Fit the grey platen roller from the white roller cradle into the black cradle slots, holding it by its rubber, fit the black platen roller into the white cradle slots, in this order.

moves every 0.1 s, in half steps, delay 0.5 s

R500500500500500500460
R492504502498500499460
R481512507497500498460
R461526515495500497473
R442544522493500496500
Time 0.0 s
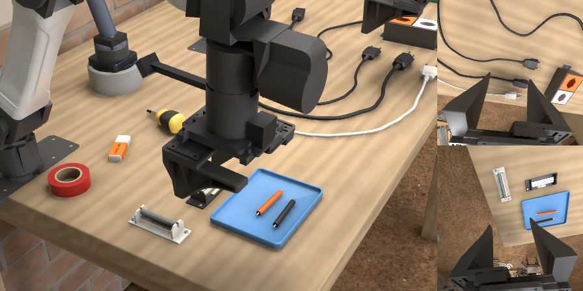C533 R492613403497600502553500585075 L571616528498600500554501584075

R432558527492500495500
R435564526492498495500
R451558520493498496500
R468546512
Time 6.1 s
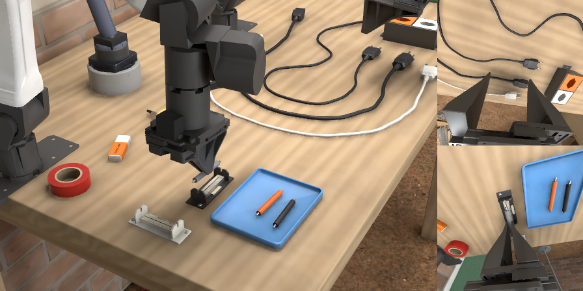C533 R494629430499599489585495448006 L571616528498600500554501584075

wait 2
R501510506
R503516509499498502500
R502518508
R502514504
R502512504
R504510505500500500500
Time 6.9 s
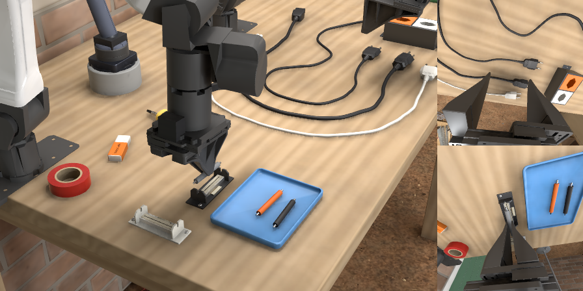C533 R494630431499599489585495448006 L571616528498600500554501584075

R502512504503500499500
R500514500504500498500
R502514501507500497500
R502514501509500494500
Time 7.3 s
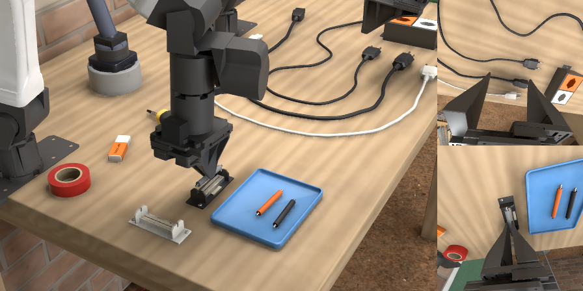C533 R495632432498599489586496449006 L571616528498600500554501584075

R502516501509500494500
R502518501509500494500
R502512501
hold
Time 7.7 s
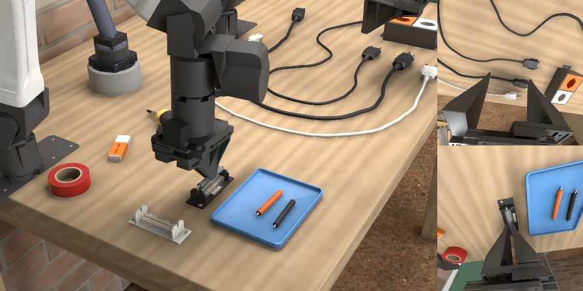C533 R495633432500599490586495449006 L571616528498600500554501584075

hold
hold
R502506501
hold
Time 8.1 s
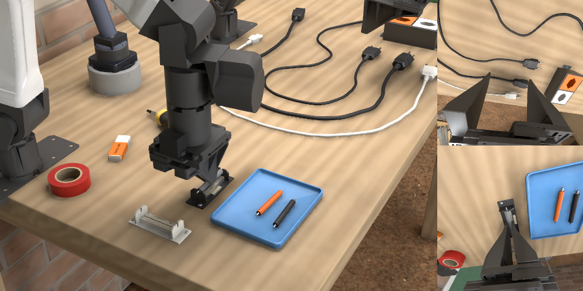C533 R495635432503600495586495449006 L571616528498600500554501584075

hold
R501506498500500500515
R502506501
hold
R501506498501500498500
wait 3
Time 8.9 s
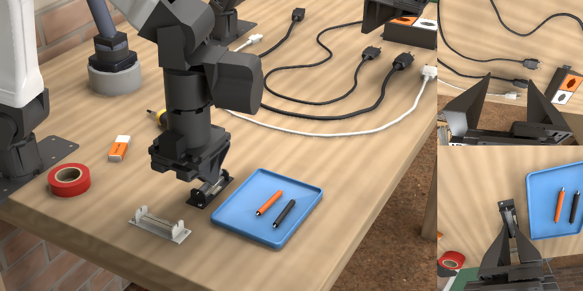C533 R495635432503600495586495449021 L571616528498600500554501584075

R502488501
R505474496
R525462483502500501500
R550458475502496501500
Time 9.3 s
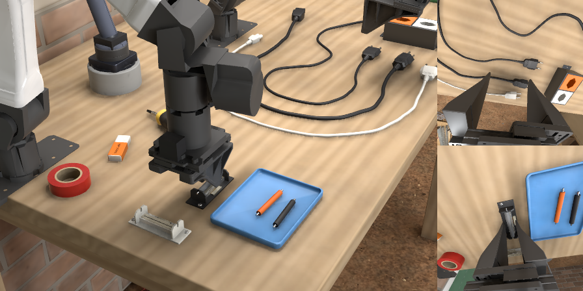C533 R495635432504600496586495449021 L571616528498600500554501584075

R576468461
R588484450502494501500
R590502444502494501500
R583514447502494501500
R561522461500496500500
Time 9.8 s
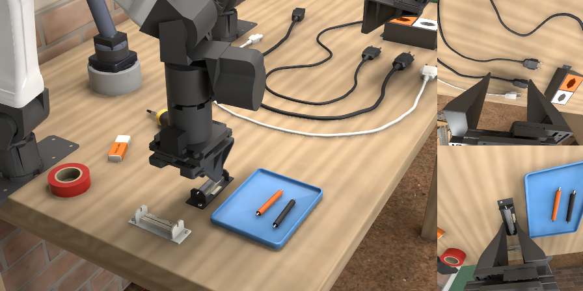C533 R496632431502600496586496449021 L571616528498600500554501584075

R541526474
R514524485
R499522490501502503500
R497514493
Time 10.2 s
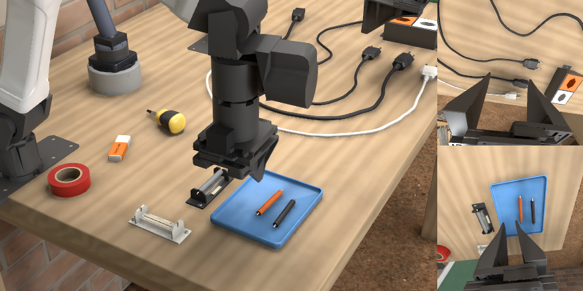C533 R512628423503600496588496452021 L571616528498600500554501584075

R498510496502502501500
hold
R497506498
hold
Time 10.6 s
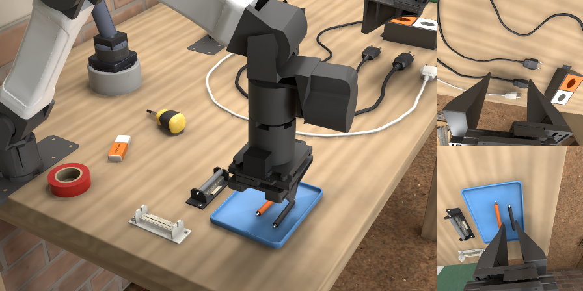C533 R521632417503600496588495454021 L571616528498600500554501584075

hold
hold
R503510495499502502491
R507514493
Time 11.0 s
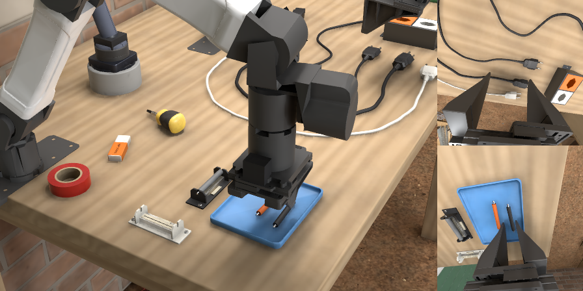C533 R520633416503600496588496453021 L571616528498600500554501584075

R503520492499504502500
R498522499502502501500
R497520498
R497516501
R498510499
hold
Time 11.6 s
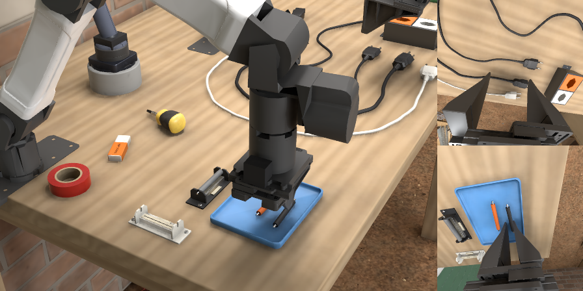C533 R521634416502600496588496452012 L571616528498600500554501584075

hold
hold
hold
R498506499501502503487
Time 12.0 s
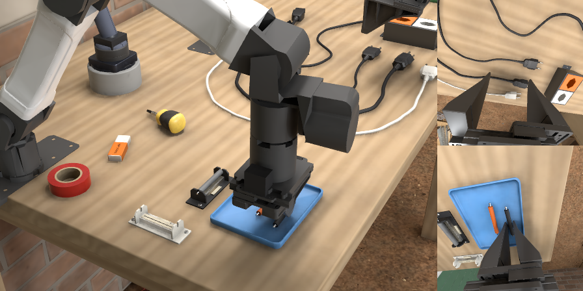C533 R521637416502600496588496452012 L571616528498600500554501584075

hold
hold
hold
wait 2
R501486498500500500500
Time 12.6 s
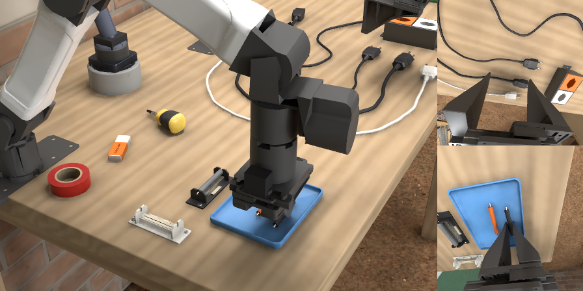C533 R521637416502600496588497452007 L571616528498600500554501584075

R499468497498498499500
R491456496498488499500
R479454496498478499500
R469462496497468501500
R462472496496462502500
R460480495494458501500
R460484495496456499500
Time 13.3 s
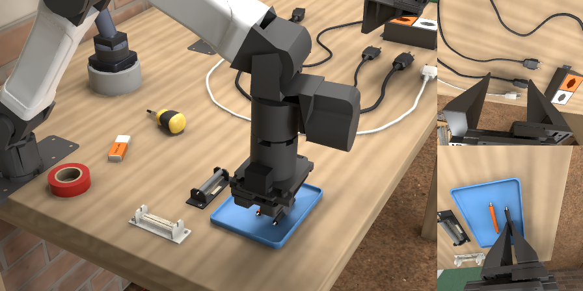C533 R521635416501600496588497452007 L571616528498600500554501584075

R460488495497458501500
R458492494496458502500
R458492491494458501500
R459492492494458501500
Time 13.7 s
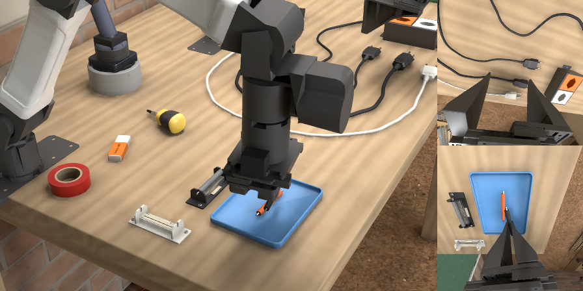C533 R515629415501600495595497469007 L571616528498600500554501584075

R459492492496458499500
R459492492496458499500
R459494492496458499500
R463494495496458499500
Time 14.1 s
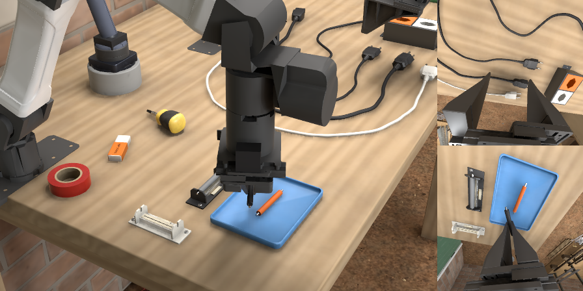C533 R508627415502600494600498497007 L571616528498600500554501584075

R462496496497458501500
R462498496497458501500
R462500496496458499500
R462500496497458498500
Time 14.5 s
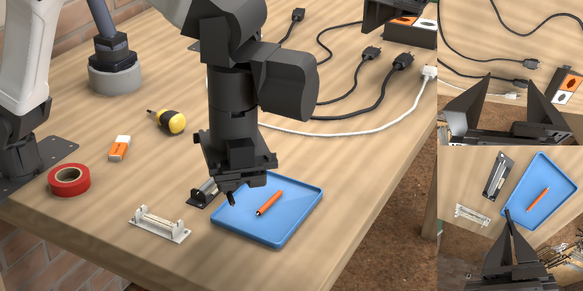C533 R500626414503600492597499525007 L571616528498600500554501584075

R461502498497458498500
R462502496498458499500
R459506497497458501500
R463508495497460498500
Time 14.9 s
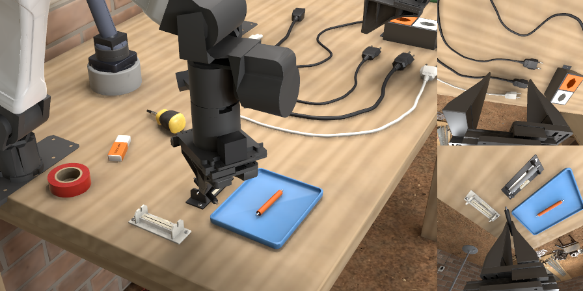C533 R493625413505599491587500550007 L571616528498600500554501584075

R471512497497468498500
R481516497498476499500
R488518497
R490518493502496501500
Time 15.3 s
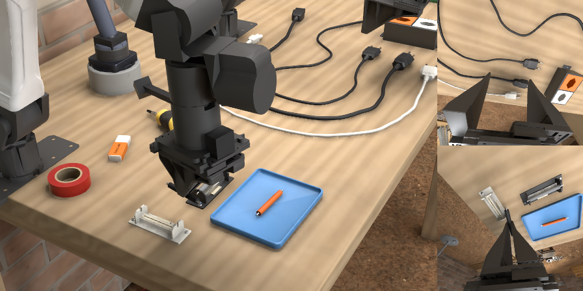C533 R486626413508599491569501572007 L571616528498600500554501584075

R493512496
hold
hold
hold
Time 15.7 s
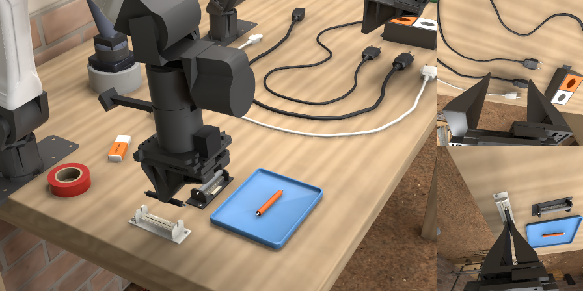C533 R480628412510599491552503585007 L571616528498600500554501584075

hold
hold
hold
R497506501500502500500
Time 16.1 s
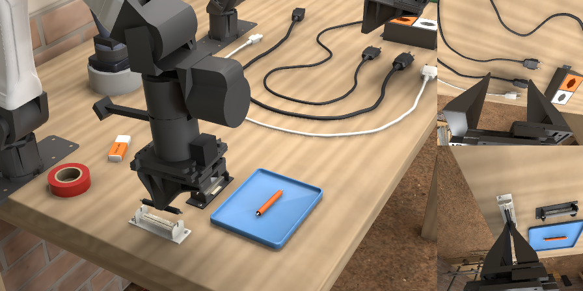C533 R479630411510599491551503586007 L571616528498600500554501584075

R495510497499504497500
R494514498501502498500
R496514499
R496508502500500500500
R495506504
R494506501502502501500
R496508499504502505500
R496512502506500509500
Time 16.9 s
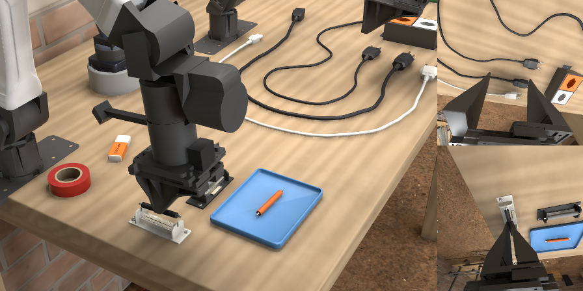C533 R478632411510599491552502585007 L571616528498600500554501584075

R499512502508500510500
R499512502508500510500
R502510501506500509500
R502506501
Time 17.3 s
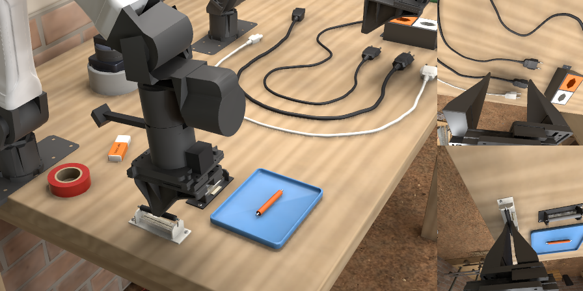C533 R478633411510599491552502585007 L571616528498600500553501584075

hold
hold
hold
hold
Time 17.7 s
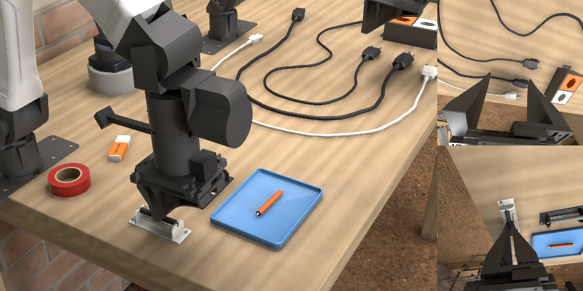C533 R478635411505600495552502586007 L571616528498600500554501584075

R502502501502502501515
hold
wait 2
R502500501500500500500
hold
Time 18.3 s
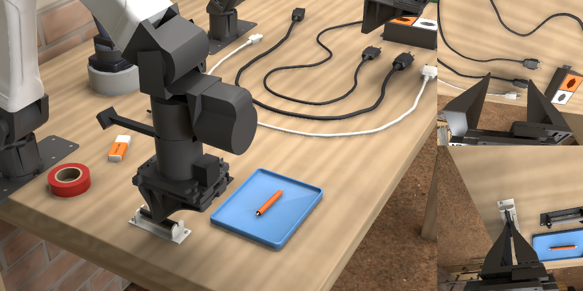C533 R478635411503600496551502586007 L571616528498600500554501584075

hold
R502488501501500498540
R502472501499500497540
R502448501499500497540
R499430497499500497531
R502420501
R502420501498500499500
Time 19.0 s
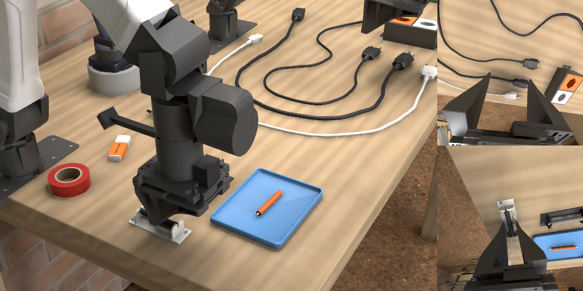C533 R478635411502600496552502586022 L571616528498600500554501584075

R499438502
R497456501
hold
R502488501
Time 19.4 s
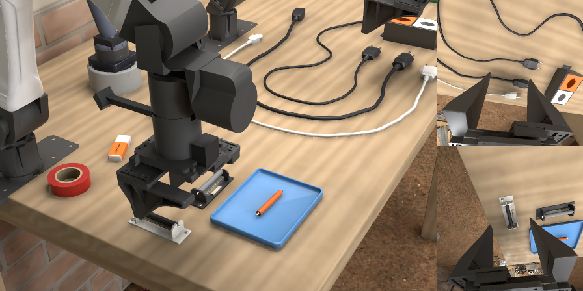C533 R478626411503600496552502586075 L571616528498600500554501584075

hold
hold
hold
hold
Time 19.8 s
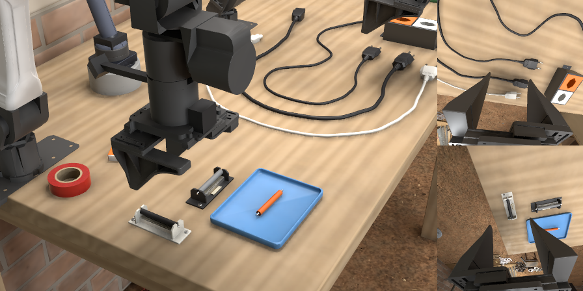C533 R477616411503600496552502585075 L571616528498600500554501584075

hold
hold
hold
hold
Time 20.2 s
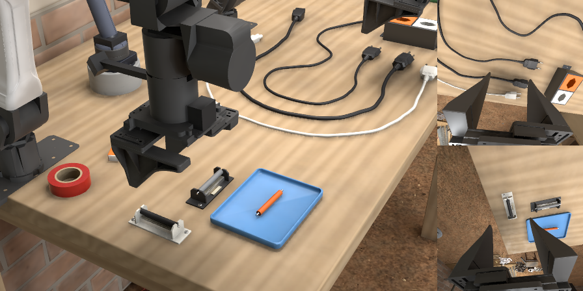C533 R477615412503600496552502586075 L571616528498600500554501584075

hold
hold
hold
hold
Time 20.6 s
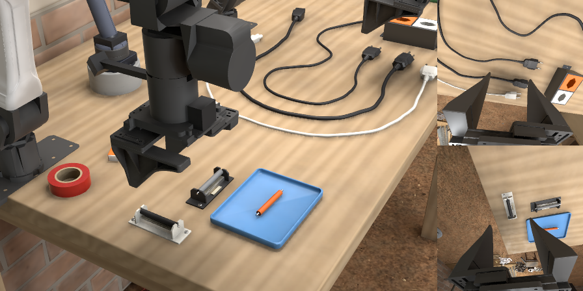C533 R477615412503600496552502586075 L571616528498600500554501584075

done
